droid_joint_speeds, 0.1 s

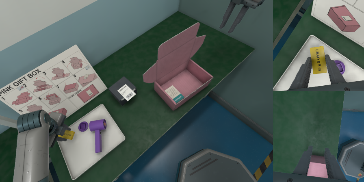R joints 104 32 -86 70 -82 105 -60, 714 -256 1002, 0 0 -100, -99 -16 0, 35. L joints 89 64 -89 69 78 -83 60, 666 659 816, 13 18 -97, 81 -58 0, 39. Torso joints 561. Base. Camera 373 322 1441, 48 -11 -87, -42 -90 -12

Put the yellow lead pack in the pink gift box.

[0.00, 0.00, 0.00, 0.00, 0.00, 0.00, 0.00, 0.73, 0.13, -0.01, 0.04, -0.05, 0.01, -0.15, -0.07, 0.71, 0.001, 0.000, 0.000, 0.00]
